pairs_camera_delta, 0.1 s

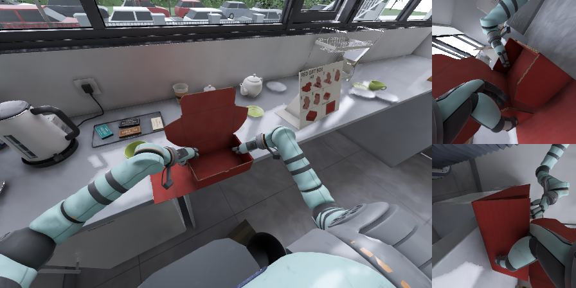R 100 27 663, -30 10 95, -92 24 -32, 5, tips 9 28 104, 17 45 105, 4 47 105. L -105 66 577, -5 38 92, -80 54 -26, 32, tips 13 -17 104, 18 -62 105, 3 -62 105. Base. Head -25 42. Camera 1381, 5 -67 -74

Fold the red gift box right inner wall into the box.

R: position x=+0 y=+6 z=+10 rotation rx=+1.4 ry=-0.9 rz=+0.2 grip=-5 thumb thumb_x=+6 thumb_y=+13 thumb_z=-4 index index_x=+0 index_y=-8 index_z=-3 middle middle_x=+0 middle_y=-2 middle_z=-1 | L: position x=+2 y=-2 z=+3 rotation rx=-0.1 ry=+0.0 rz=+0.0 grip=+1 thumb thumb_x=+0 thumb_y=+0 thumb_z=+0 index index_x=+0 index_y=+0 index_z=+0 middle middle_x=+0 middle_y=+0 middle_z=+0
